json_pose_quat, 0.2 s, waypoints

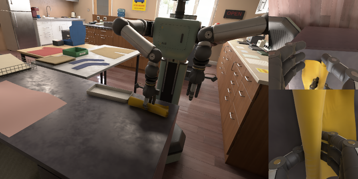R 494 -6 26, -3 -1 -100, -100 3 3, 12, tips 0 -13 143, 23 17 146, 0 16 146, -23 15 146. L 447 219 150, -2 1 -100, 100 -1 -2, 30, tips 0 25 145, 23 -23 147, 0 -23 146, -23 -23 147. Base. Camera 1266 226 527, -83 -35 -44, -42 90 8
{"right": {"position": [0.494, -0.006, 0.026], "rotation": [0.012, 0.697, -0.717, -0.008], "gripper": 0.012, "thumb": [0.000, -0.013, 0.143], "index": [0.023, 0.017, 0.146], "middle": [0.000, 0.016, 0.146], "ring": [-0.023, 0.015, 0.146]}, "left": {"position": [0.447, 0.219, 0.150], "rotation": [0.011, -0.712, -0.702, 0.003], "gripper": 0.030, "thumb": [0.000, 0.025, 0.145], "index": [0.023, -0.023, 0.147], "middle": [0.000, -0.023, 0.146], "ring": [-0.023, -0.023, 0.147]}, "base": [0.000, 0.000, 0.000]}

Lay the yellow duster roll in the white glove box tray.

{"right": {"position": [0.495, -0.006, 0.029], "gripper": 0.000, "thumb": [0.000, -0.010, 0.142], "index": [0.023, 0.015, 0.145], "middle": [0.000, 0.015, 0.146], "ring": [-0.023, 0.013, 0.145]}}
